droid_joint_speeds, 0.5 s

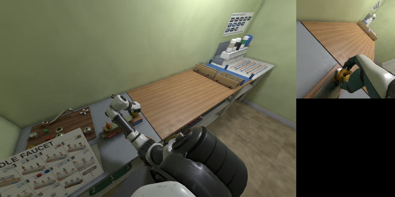R joints 21 3 91 -36 -107 78, 452 -358 101, 1 -1 -100, -3 -100 0, 35, tips 14 21 125, 24 71 125, 6 70 125, -10 42 56, -22 42 51. Torso joints 440. Base. Head -48 42. Camera 48 -65 689, 50 -55 -67, -74 -67 0

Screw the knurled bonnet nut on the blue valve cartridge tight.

[0.04, -0.01, -0.06, -0.02, -0.06, 0.11, 0.50, -0.002, -0.021, 0.001, 0.000, 0.013, 0.001, 0.000, 0.016, 0.001, 0.001, -0.001, 0.010, 0.000, -0.003, 0.008, 0.000, 0.000, 0.000, 0.000, 0.00, 0.00]
